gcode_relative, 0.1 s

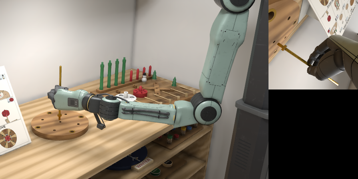R 579 325 150, 93 -36 -1, 36 93 -1, 3, tips 20 46 148, 31 68 150, 9 67 149, -14 52 67. Base. Camera -594 1102 726, 66 -66 -36, -69 -72 7

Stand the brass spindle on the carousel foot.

G91 G1 X-1.2 Y0.4 Z-2.1 A-0.5 B0.5 C0.0 S0.1
